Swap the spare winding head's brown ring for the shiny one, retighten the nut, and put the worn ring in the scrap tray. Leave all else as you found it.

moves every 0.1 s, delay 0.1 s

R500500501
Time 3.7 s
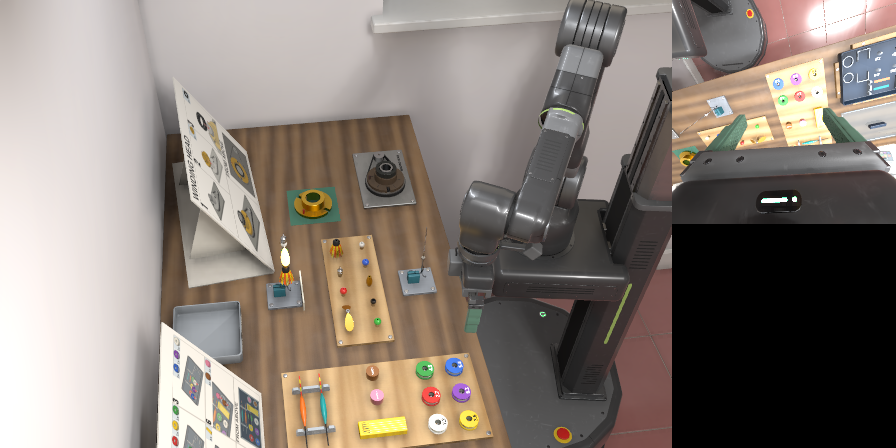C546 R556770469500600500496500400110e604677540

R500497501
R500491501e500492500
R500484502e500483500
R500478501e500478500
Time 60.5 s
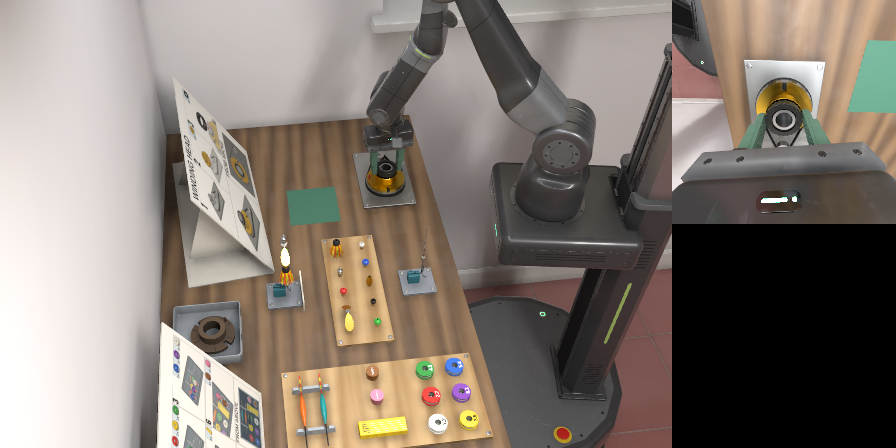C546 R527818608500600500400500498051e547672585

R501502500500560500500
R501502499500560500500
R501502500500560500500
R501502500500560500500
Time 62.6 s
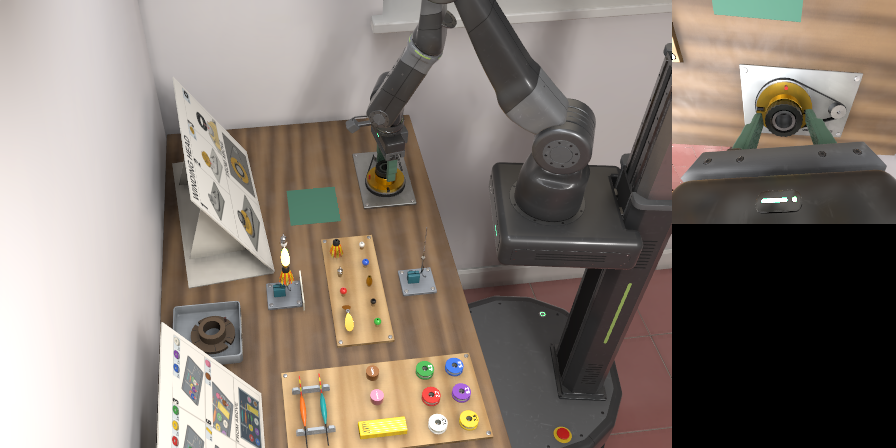C546 R527819608500600500451500587061e547673585

R501499499500440500500
R501500499500440500500
R501499499500440500500
R501499500500441500500
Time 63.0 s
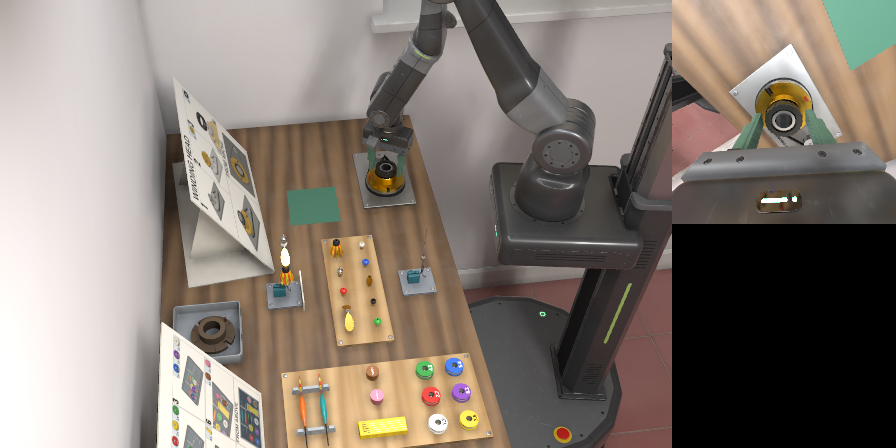C546 R527818608500600500401500516061e547672585

R501499500500441500500
R501500500500440500500
R501499499500440500500
R501499499500441500500
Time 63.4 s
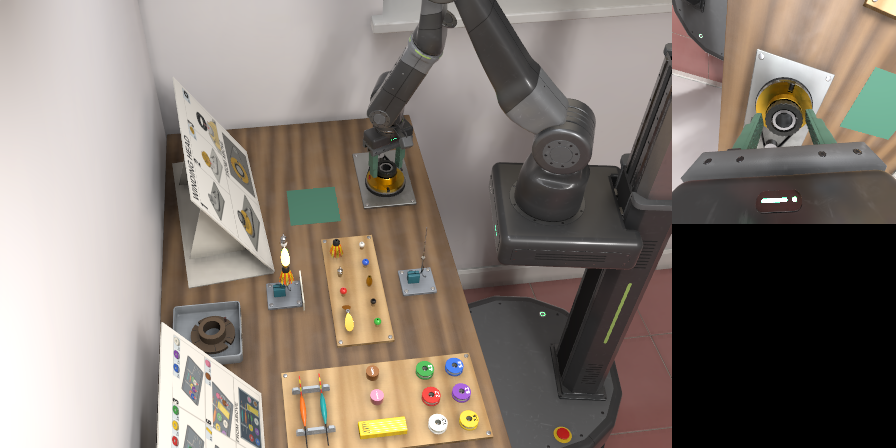C546 R527818608500600500426500433061e547672585

R500499500500441500500
R500499500500441500500
R501499500500440500500
R501499499500440500500
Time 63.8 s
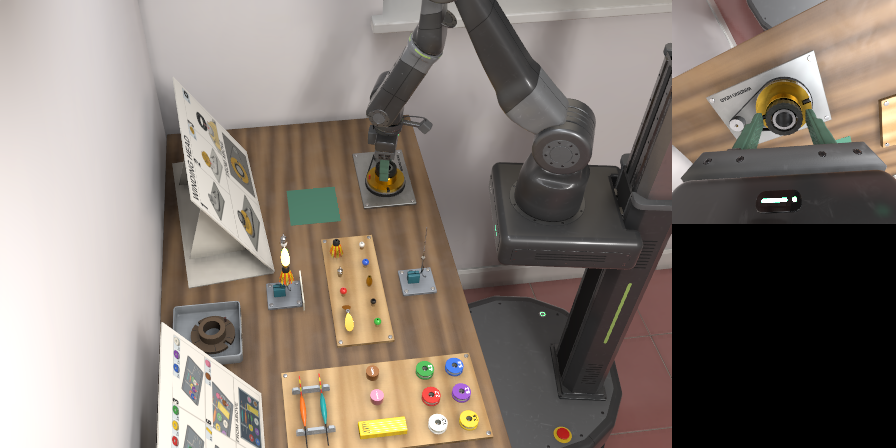C546 R527818608500600500506500400061e547672585

R501500499500441500500
R501500499500441500500
R501499500500440500500
R501499500500440500500
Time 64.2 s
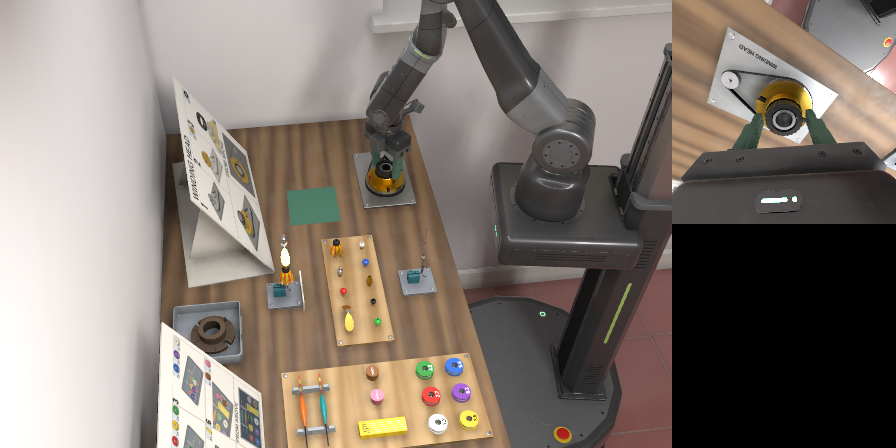C546 R527818608500600500582500442061e547672585

R501499500500441500500
R501499499500441500500
R501499499500440500500
R501499500500440500500
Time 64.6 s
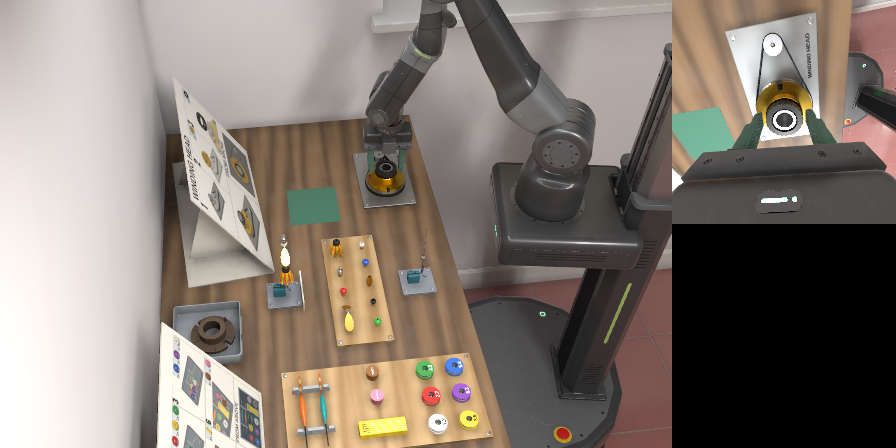C546 R527818608501600500596499528061e547672585

R501499500500441501500
R501499500500445501500
R501499499500465500500
hold
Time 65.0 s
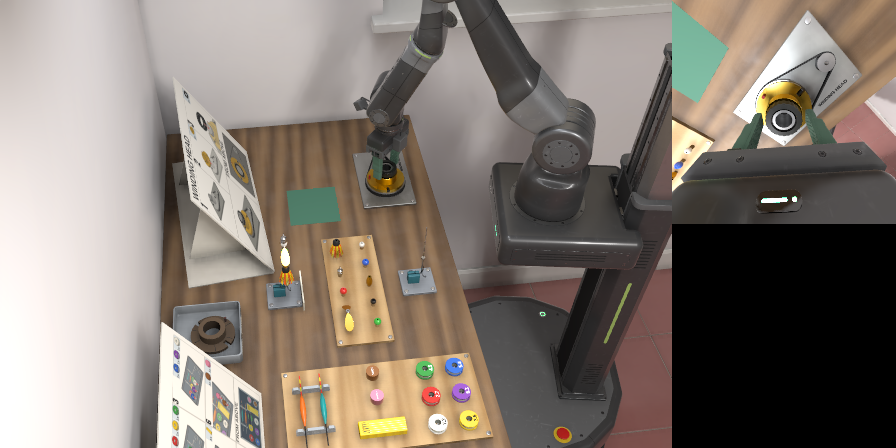C546 R527818608500600500552500585061e548672585

hold
R501500500500500500500
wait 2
R501499499500500500460
R501499499500500500460
R501499500500500500460
hold
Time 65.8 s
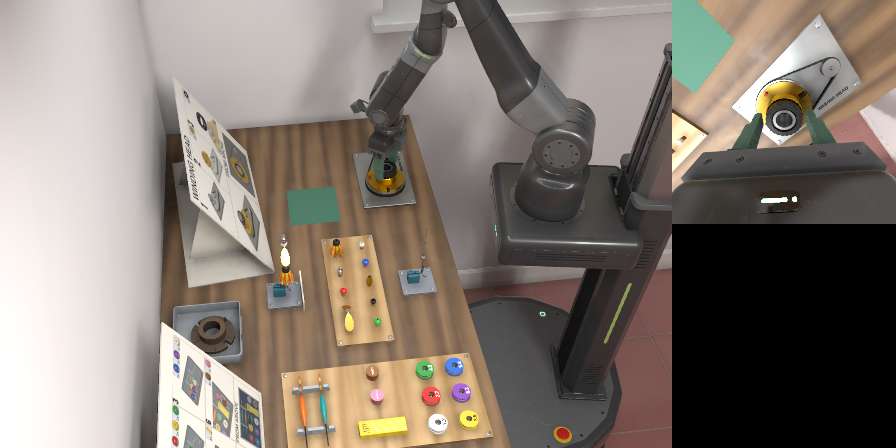C546 R527818608501600500550500586061e547672585

R501500500500500501460
R501500499500500501490
R501500499500504500490
R502500499500525500490
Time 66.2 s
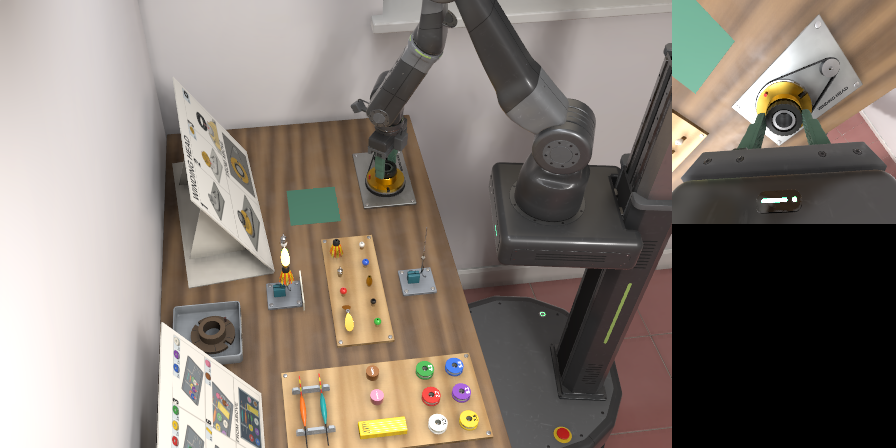C546 R527818608500600500551500586051e547672585

R502500499500547500500
R502500499500558500500
R502500499500560500500
R502500499500560500500
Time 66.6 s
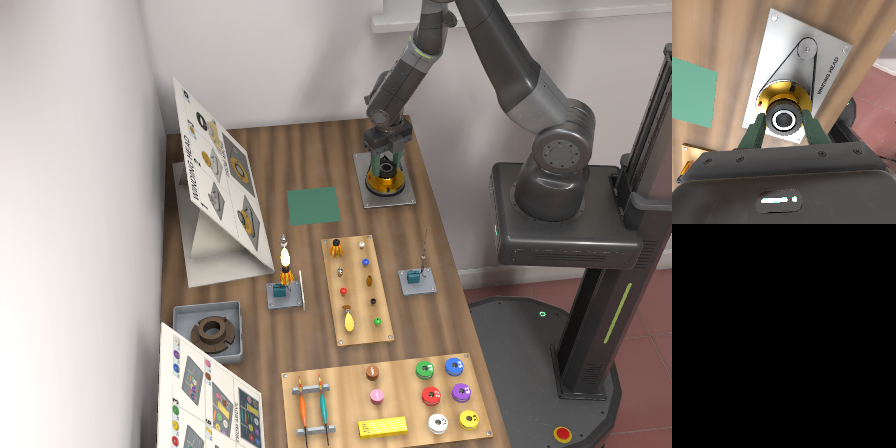C546 R527818608500600500594500534051e548672585

R502500499500560500500
R502500499500560500500
R502500499500559500500
R501500499500559500500
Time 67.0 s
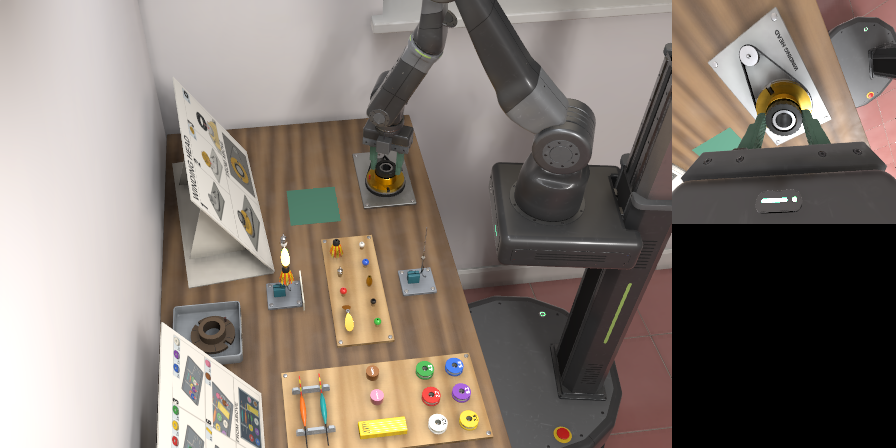C546 R527818608500600500585500447051e548672585

R501500499500560500500
R501500499500560500500
R501500499500559500500
R501500500500559500500
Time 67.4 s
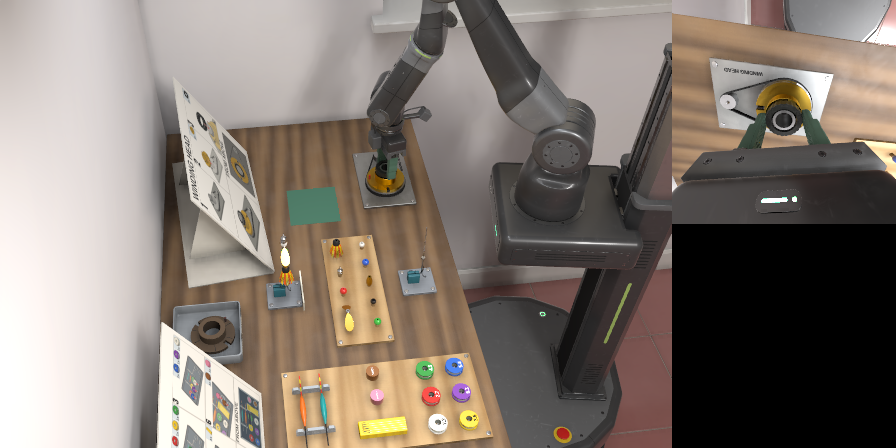C546 R527818608500600500512500401051e548672585

R501500500500560500500
R501500500500560500500
R501500500500560500500
R501500500500560500500
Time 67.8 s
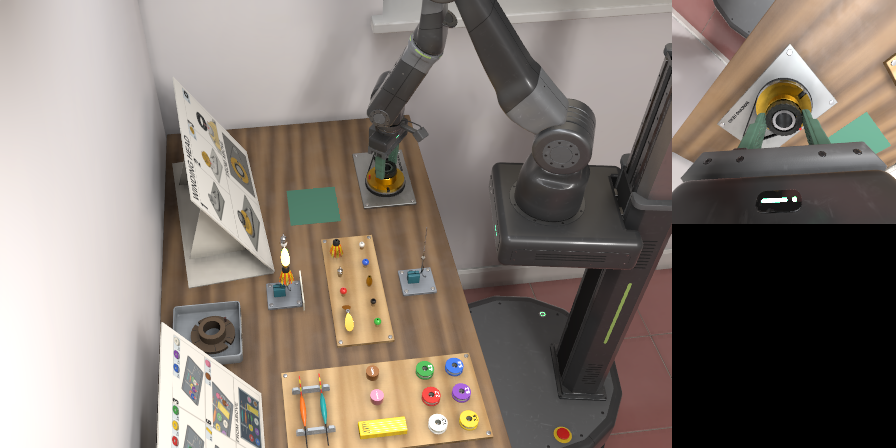C546 R527818608500600500430500428051e547672585

R501500500500559500500
R501500500500559500500
R502500500500560500500
R502500500500560500500
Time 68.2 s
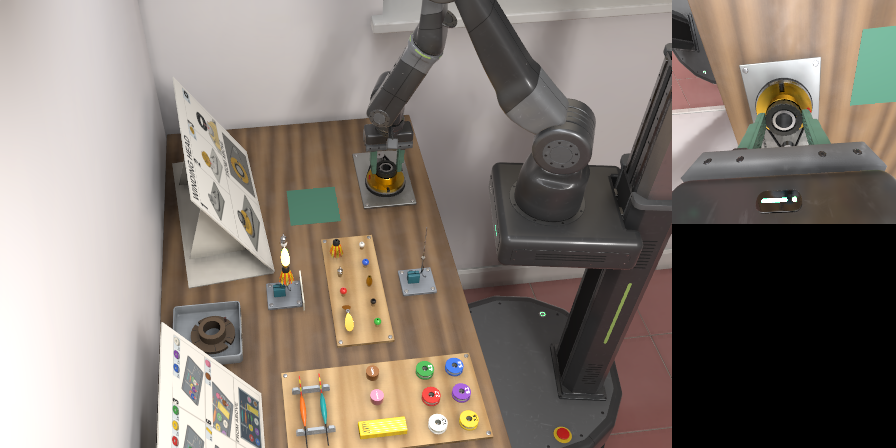C546 R527818608500600500400500510051e547672585

R502500500500559500500
R502500500500559500500
R502500500500560500500
R502500500500560500500
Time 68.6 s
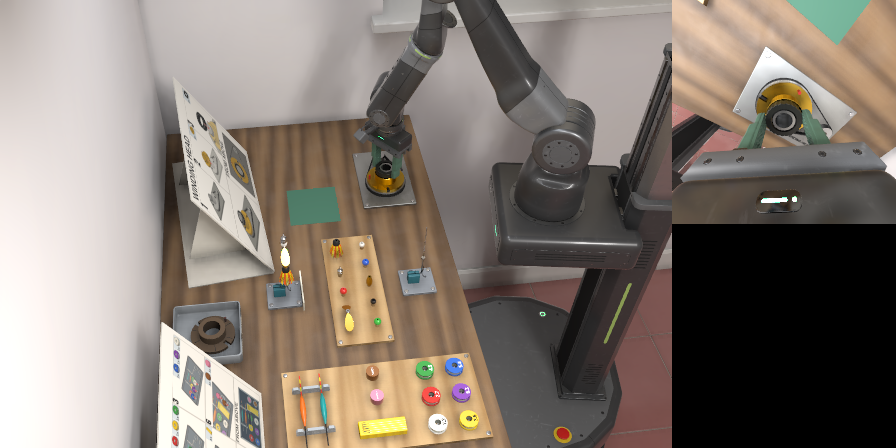C546 R527818608500600500445500584051e547672585

R502500500500556500500
R502500500500535500500
hold
R502500500500502500500
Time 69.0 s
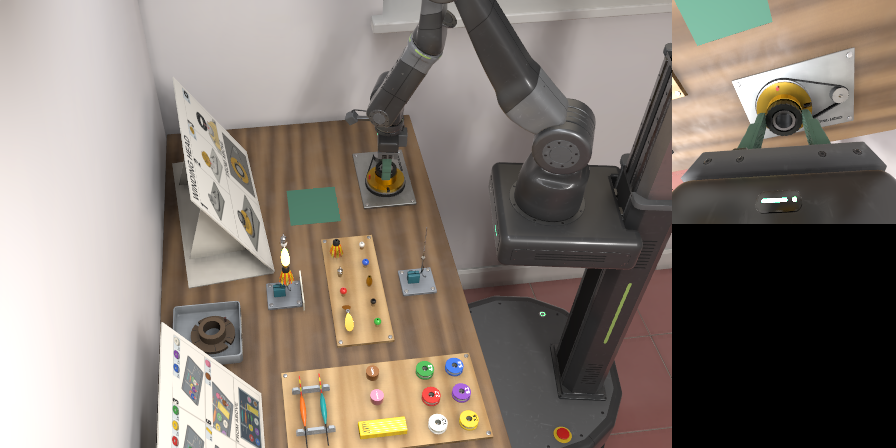C546 R527818608500600500507500600051e547672585

hold
hold
R502500500500499500510
hold
hold
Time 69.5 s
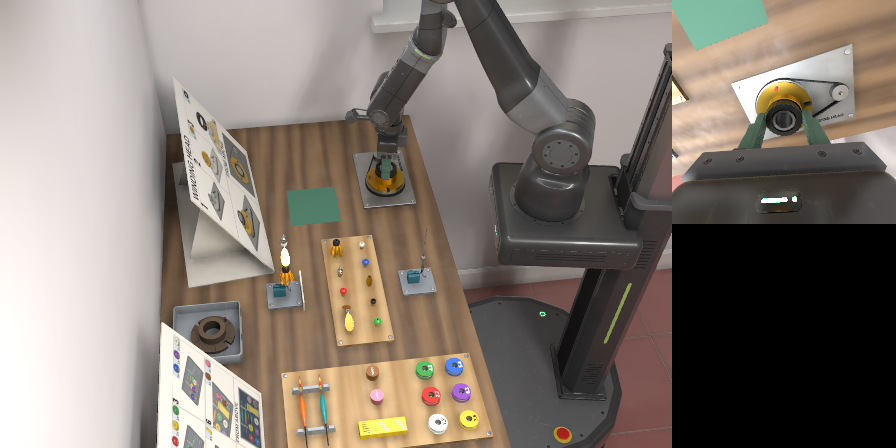C546 R527818608500600500507500600051e547672585

hold
R501499500500496500500
R501499499500475500500
R501499499500452500500
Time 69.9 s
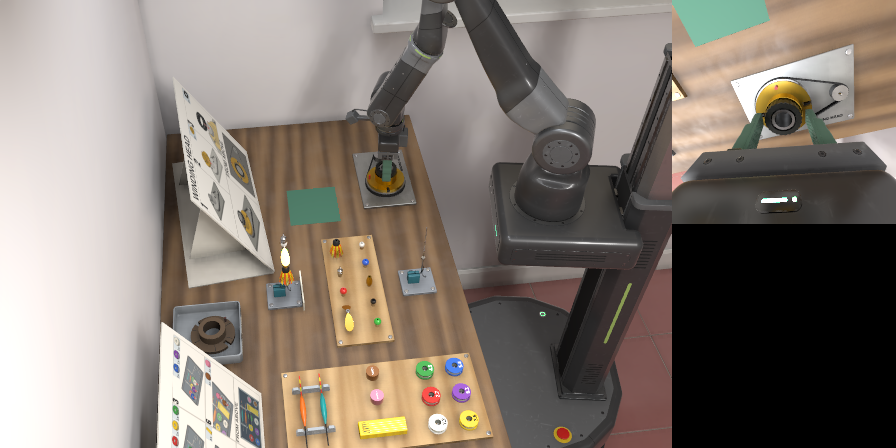C546 R527818608500600500492500600061e547672585

R501499499500442500500
R500499500500441500500
R501500500500441500500
R501500500500441500500
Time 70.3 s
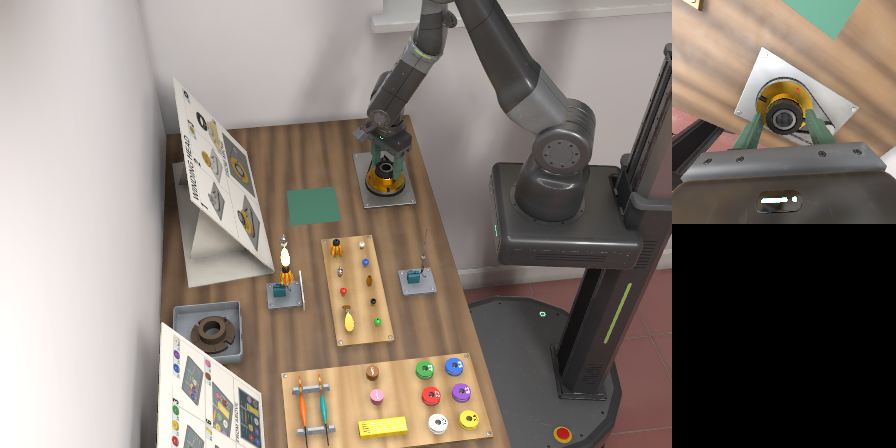C546 R527818608500600500418500557061e547672585

R501499499500440500500
R501499499500440500500
R501499500500441500500
R501499500500441500500
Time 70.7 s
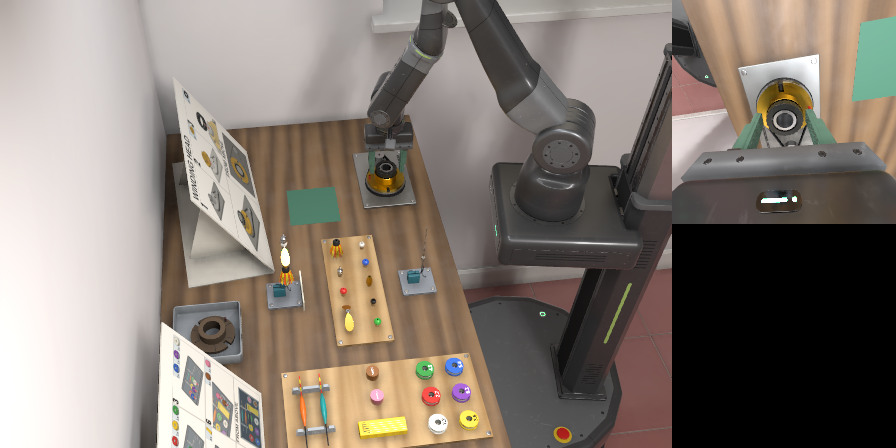C546 R527818608500600500404500472061e547672585

R500499500500440500500
R501500499500440500500
R501500499500441500500
R501499499500441500500
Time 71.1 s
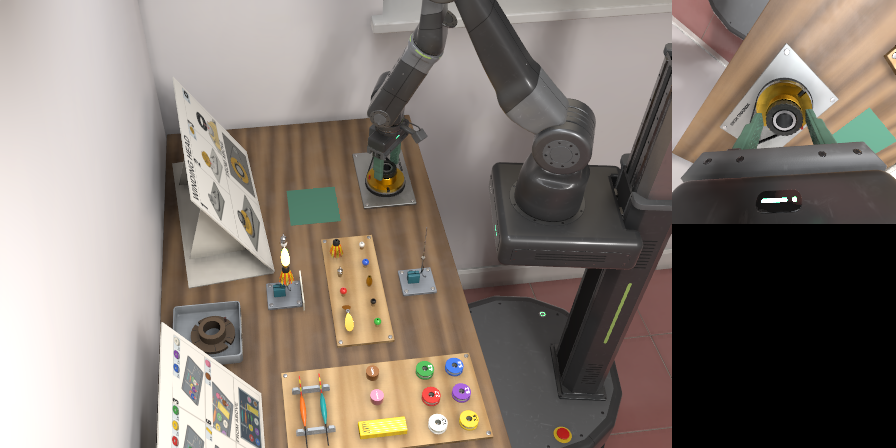C546 R527818608500600500462500407061e547672585

R501499500500440500500
R501500500500440500500
R501500500500441500500
R500499499500441500500
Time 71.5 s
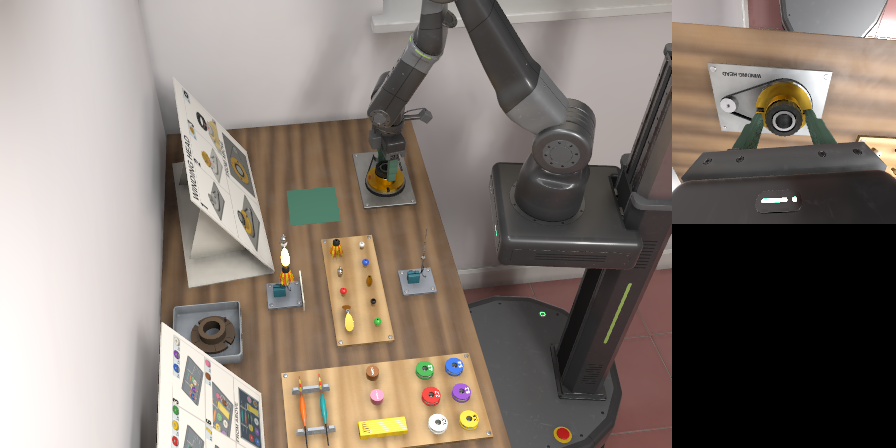C546 R527818608500600500549500413061e547672585

R501499499500440500500
R501499500500440500500
R501499500500441500500
R501500499500441500500
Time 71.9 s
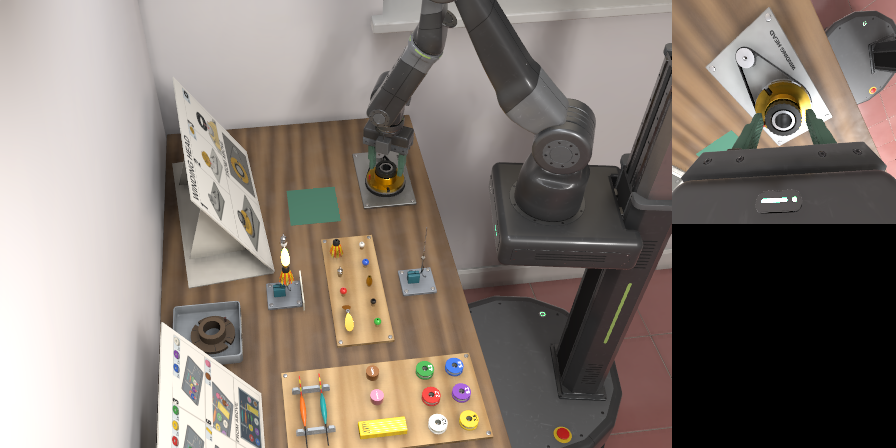C546 R527818608500600500599500483061e547672585

R501500499500440500500
R501499500500440501500
R501499500500441501500
R501499500500445500500
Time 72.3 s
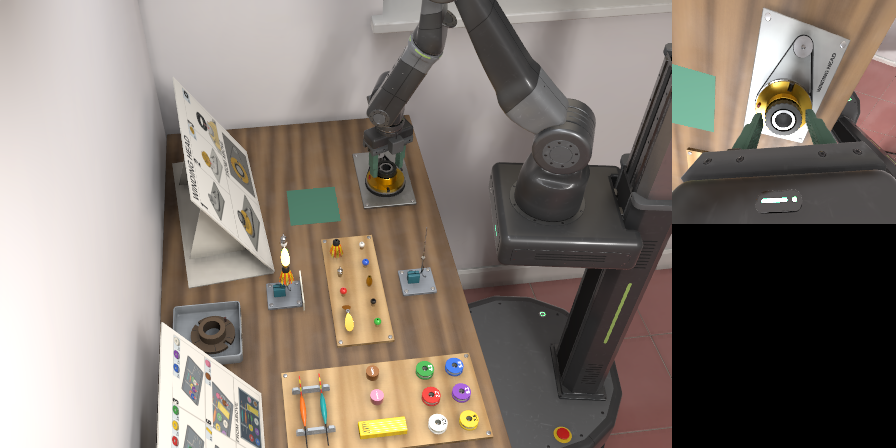C546 R527818608500600500575500567061e547672585

R501500499500465500500
hold
hold
R500499500500500500500
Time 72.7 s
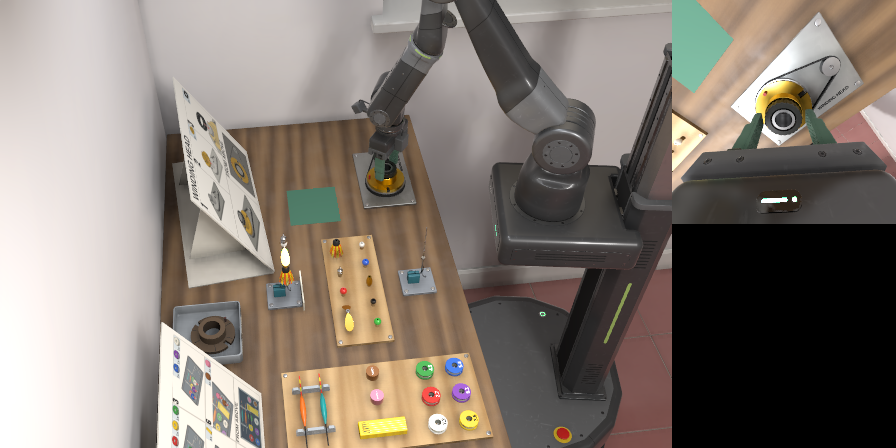C546 R527818608500600500551500586061e547672585

hold
R501499500500500500460
R502499499500500500460
R501499499500500500460
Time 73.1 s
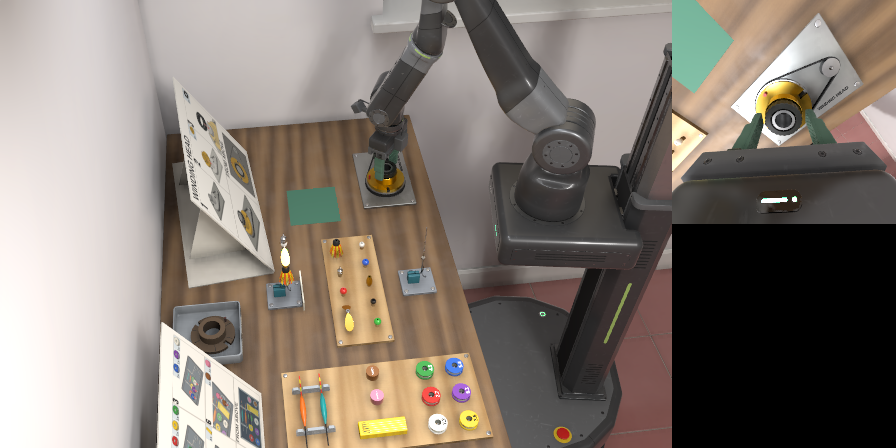C546 R527818608500600500551500586061e547672585

hold
R501500500500500500460
R501500500500500500490
R501500500500504500490
